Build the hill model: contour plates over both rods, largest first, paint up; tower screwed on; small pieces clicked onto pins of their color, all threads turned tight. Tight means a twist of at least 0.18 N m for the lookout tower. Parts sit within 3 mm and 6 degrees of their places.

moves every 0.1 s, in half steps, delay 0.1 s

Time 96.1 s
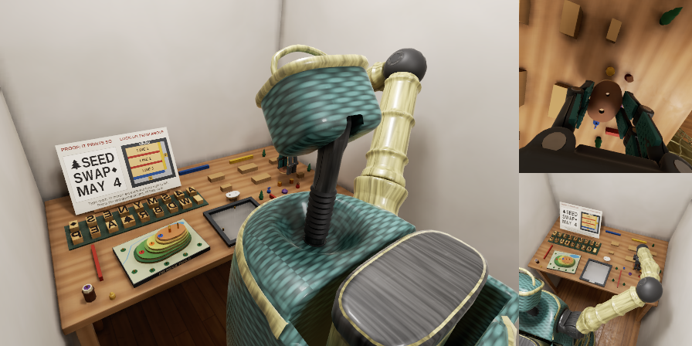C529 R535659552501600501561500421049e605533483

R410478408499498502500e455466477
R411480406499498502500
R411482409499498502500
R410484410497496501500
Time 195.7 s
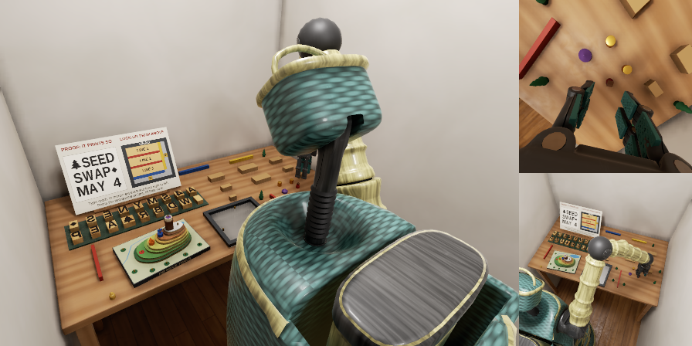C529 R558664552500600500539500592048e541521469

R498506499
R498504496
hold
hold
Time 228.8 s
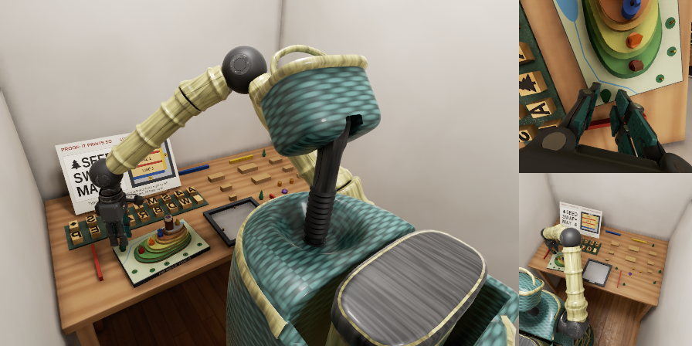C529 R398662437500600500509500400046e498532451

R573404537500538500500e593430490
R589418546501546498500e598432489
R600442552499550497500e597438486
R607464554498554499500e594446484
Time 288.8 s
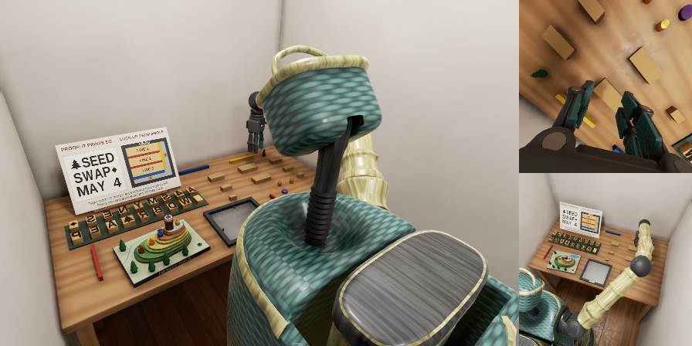C529 R504654599500600499460499409049e573561510

R538524620
R534524611
R530522602
R523526577
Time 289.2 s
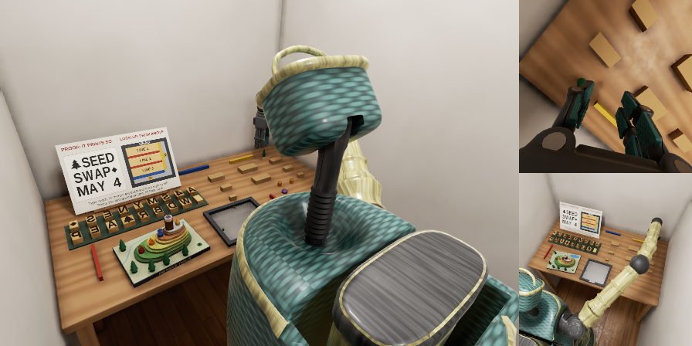C529 R511658621499600499460499409049e566576517

R514532552
R508526527
R500516509
R497508501
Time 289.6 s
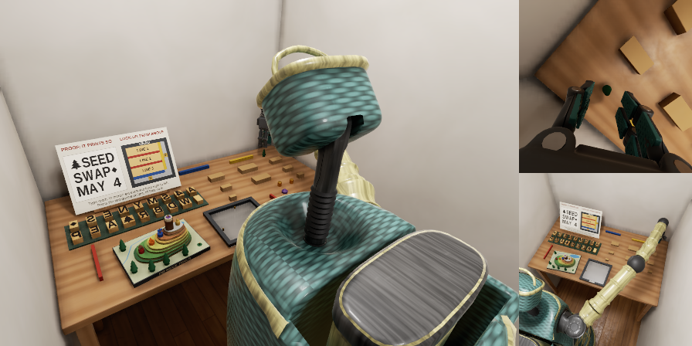C529 R515664634500600499460499409049e557593522

hold
R498502499
hold
hold
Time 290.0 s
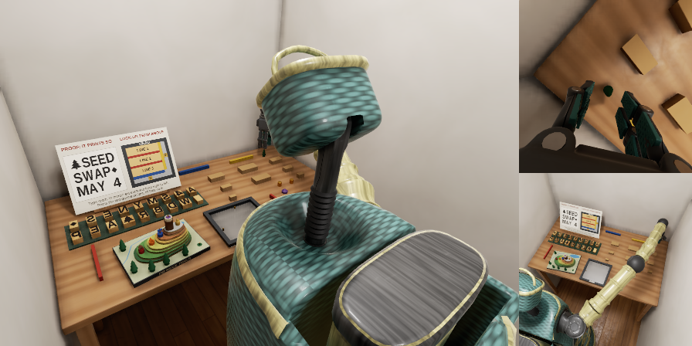C529 R514665634500600500460500409049e557593522

hold
hold
R499526493500500500479
R499552490
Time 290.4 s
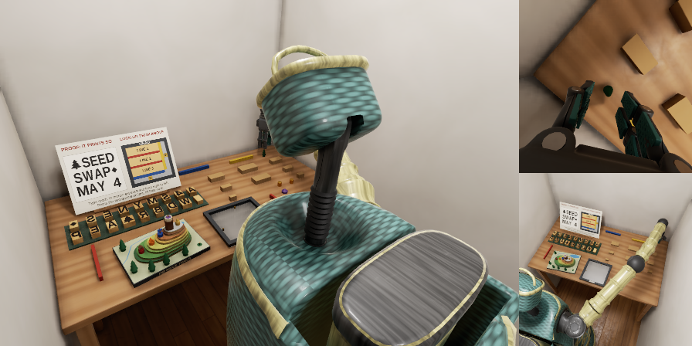C529 R514667633500600500460500409044e558593522

R498554492
R499538497
R499518497
hold
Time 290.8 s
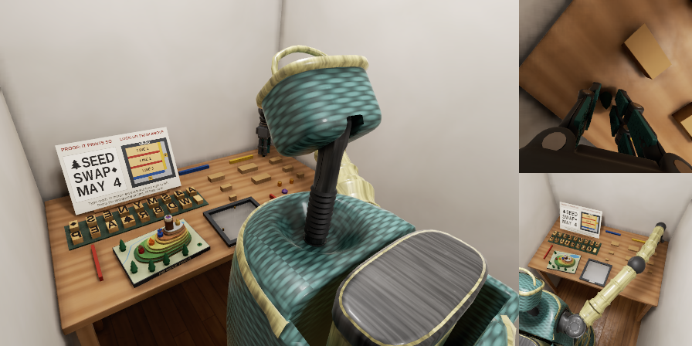C529 R514676633500600500460500408028e558596523

hold
R501498498501500498472
hold
R498498499500500500500
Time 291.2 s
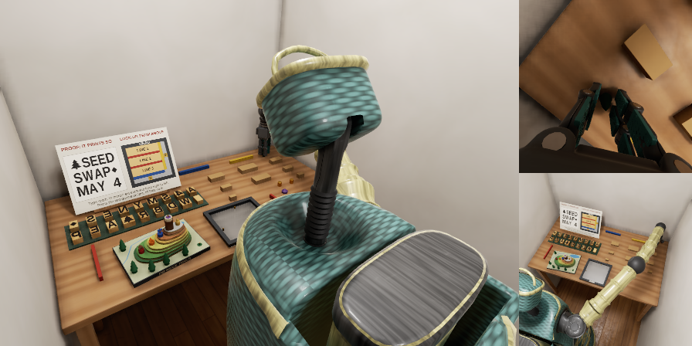C529 R514676633500600500460500408012e558595523

hold
R498496499
R498480499e507496499
R499462497
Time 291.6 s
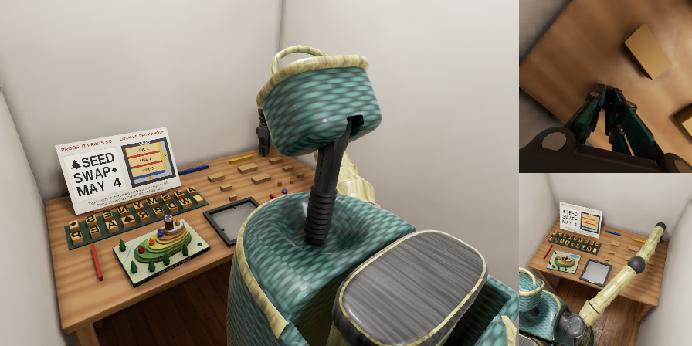C529 R514676633500600500460500408012e558595523

R501452498
R501454498
R498470499
hold
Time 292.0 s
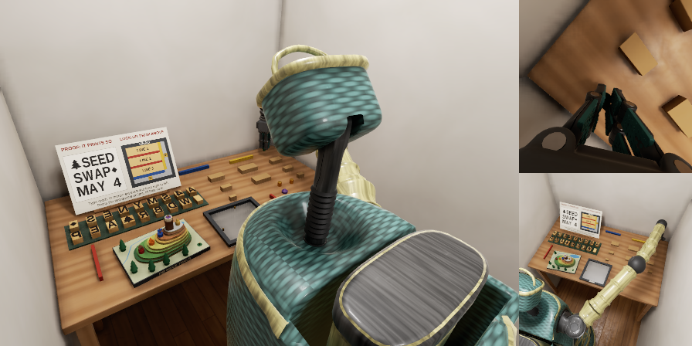C529 R514667633500600500460500409012e559592522

hold
hold
hold
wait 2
R499496497
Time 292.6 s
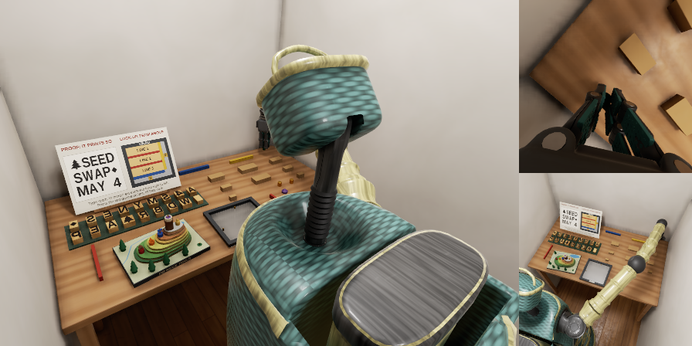C529 R514666633500600500460500409012e559592522

hold
hold
hold
hold
R489494466500494500500
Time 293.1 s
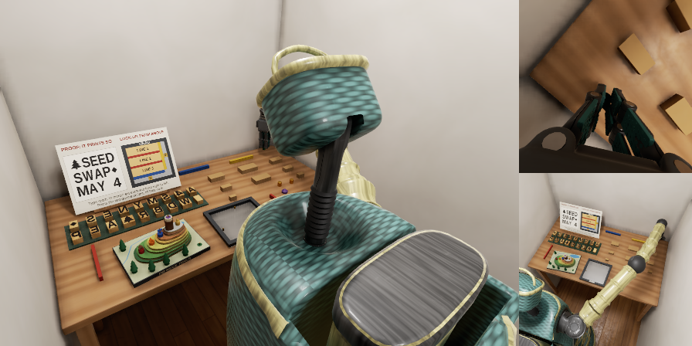C529 R514666632500600500460500409012e559591522

R477490432500488500500
R470482403500484500500
R465480386499480502500
R462482380497476501500e555418464
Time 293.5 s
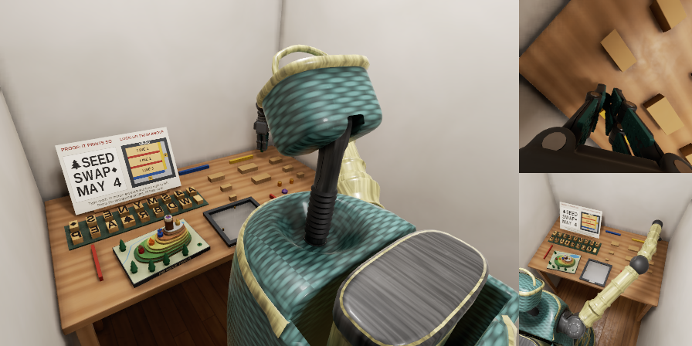C529 R509664617500600501468501405012e570572516

R464482376497474501500e547430465
R462482375498474499500e538438466
R461482374498472499500
R460482376497470501500
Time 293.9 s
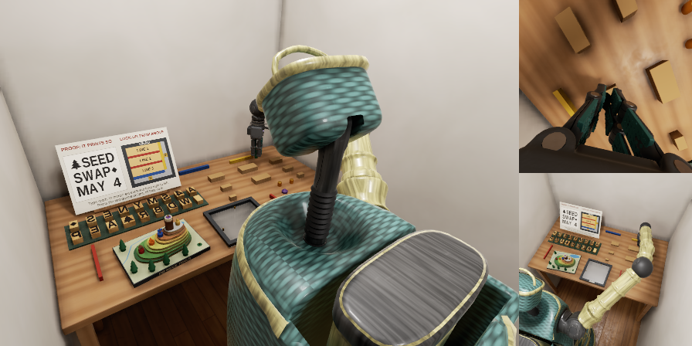C529 R501661591500600501487501401012e579557508

R461484377497470501500
R461488374497470501500
R461492374498468499500e511466476
R460494376498468499500e507472479
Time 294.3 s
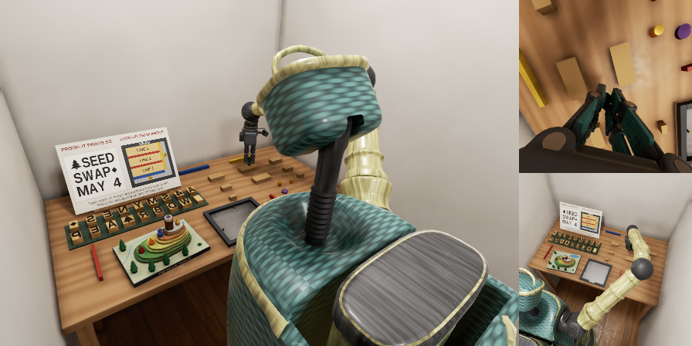C529 R493658564500600501510501401012e583547501

R461498377497468501500e500474479
R460498376497468501500e494474478
R460496376498468499500e490476481
R460496376498468499500
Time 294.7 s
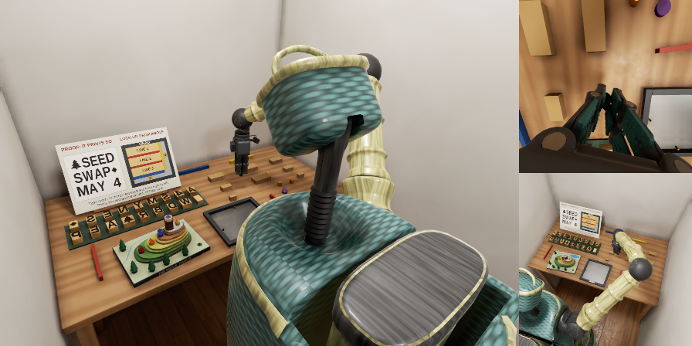C529 R485658537500600501533501406012e582541495

R461498377498468499500
R461498377497468501500
R460500376497470501500e471482486
R460506376498470499500e461486487
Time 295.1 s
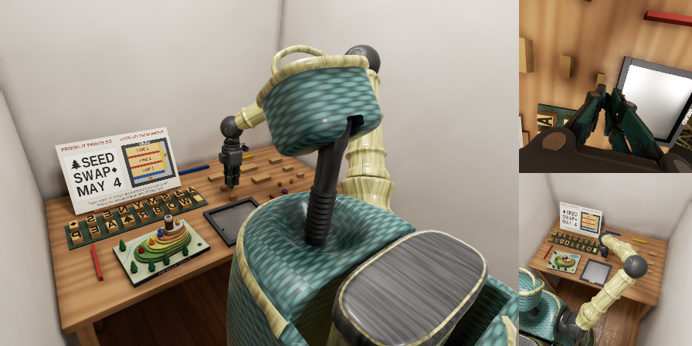C529 R478658514500600501552501415012e577536492

R459510378498470499500e452486487
R459510378497472501500
R460510376497472501500
R461512377497474501500
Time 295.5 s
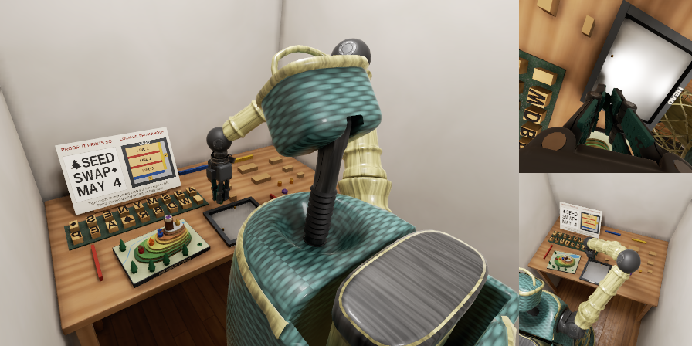C529 R468660484500600501571500430012e564530486

R460514376497474501500e429488479
R461514382497476501500e426492477
R462516392497480501500e427494475
R471520413497488501500e434498479
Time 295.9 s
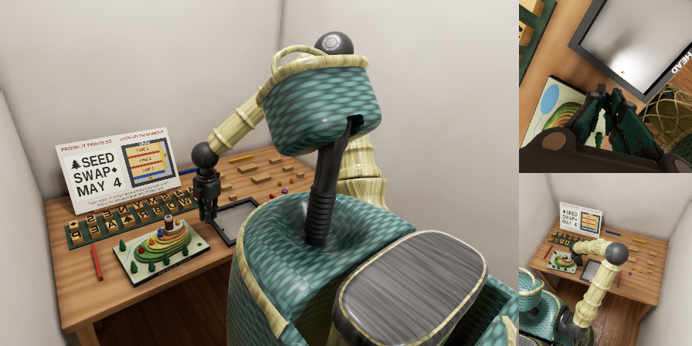C529 R461663458500600501583500444012e548527479

R479524440500494500500e446502486
R487520470e464506494
R494516490e484506500
R498508499e495504502
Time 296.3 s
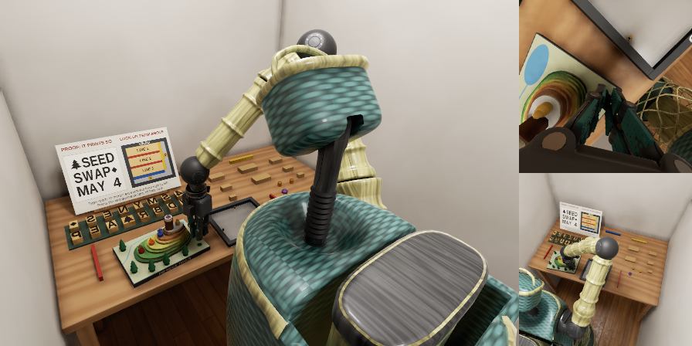C529 R457667447501600501586500448012e540528477

R500506500e497502501
Re497500501
hold
hold
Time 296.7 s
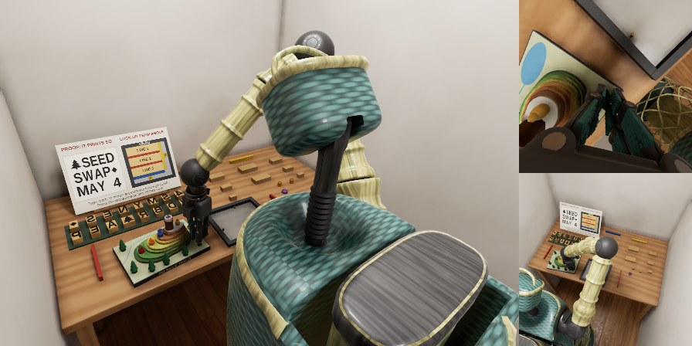C529 R457668447500600500586500448012e539528477

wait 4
R500500500
hold
hold
R500504500
R500510500
R500510500
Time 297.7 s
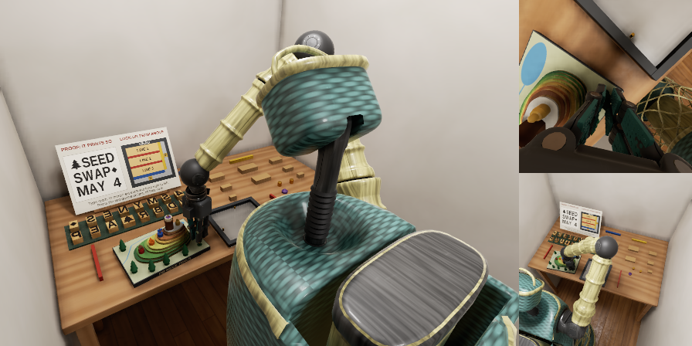C529 R457669447500600500585500448012e538528477

R500508500
R500508500
R500508500
hold
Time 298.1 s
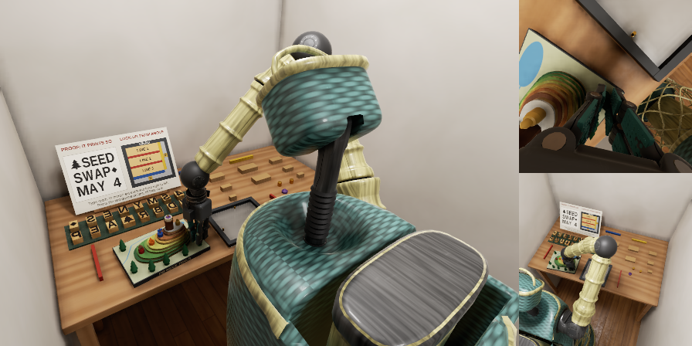C529 R457671447500600500585500448012e537529477

R500502500
hold
hold
R500506500
R500512500
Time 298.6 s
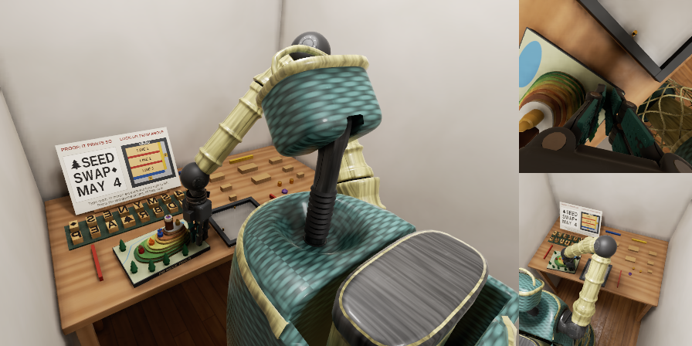C529 R457672447500600500585500448012e536529477

R500512500
R500512500
hold
hold
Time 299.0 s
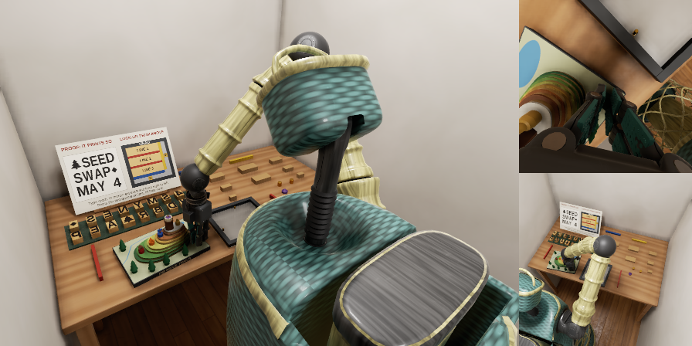C529 R457672447500600501585500448012e536529477

hold
R500504500
R500498500
hold
R500496500
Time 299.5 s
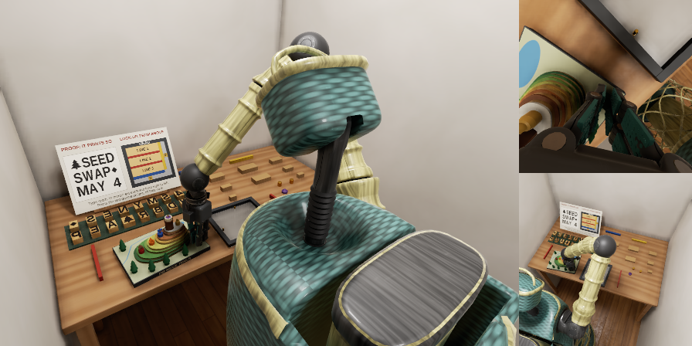C529 R457672447500600500585500448012e536529477

hold
hold
R500498500500500500513
R500494500
R502464501
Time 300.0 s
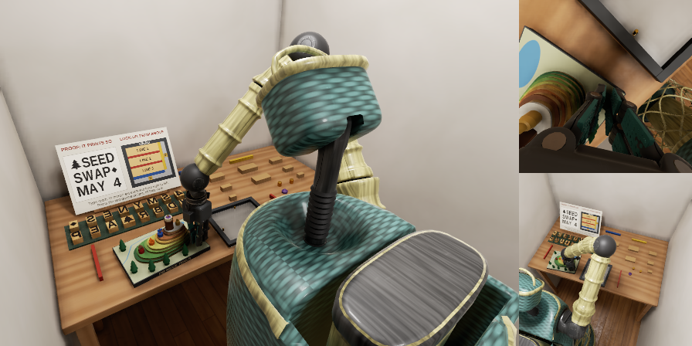C529 R457672447500600500585500448023e536529477

R506432506500502500526
R524414527500510500500
R545416551500518500500e613482511
R565444576498530499500e618490514
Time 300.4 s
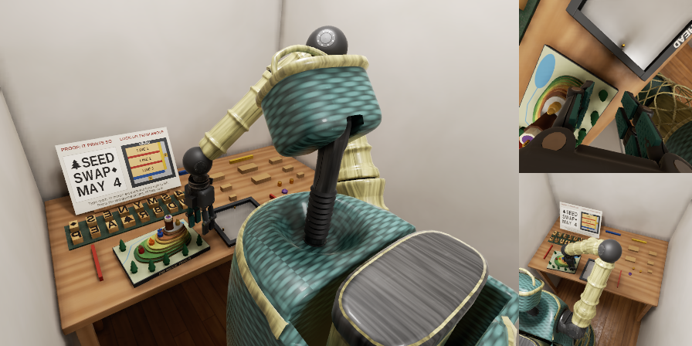C529 R460657451500600501583500444049e547525476

R579474593498542499500e611494507
R583492597501550498500e600496501
R583496597501554498500
R585500598501556498500
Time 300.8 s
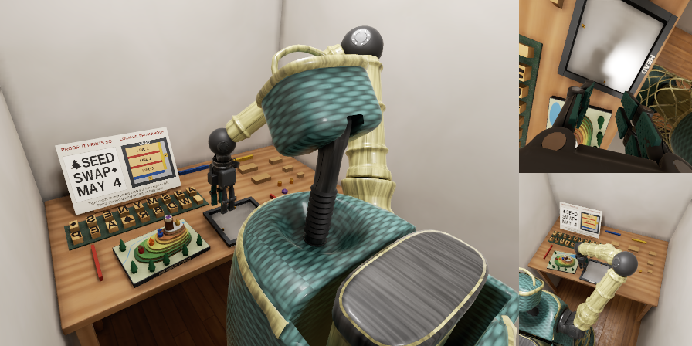C529 R477652471500600500561500421049e572523479

R585504598501558498500
R581506596501560498500e567500487
R580506598501560498500e560502488
R580508598501560498500e551500487
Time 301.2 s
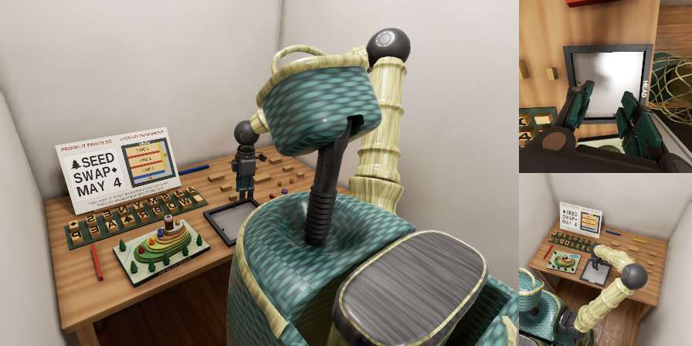C529 R497652495499600499517499401049e594524476

R583512597502560497500e542500487
R583514597502558497500e535502490
R585516598502558497500e529504493
R585518601502556497500e524506498
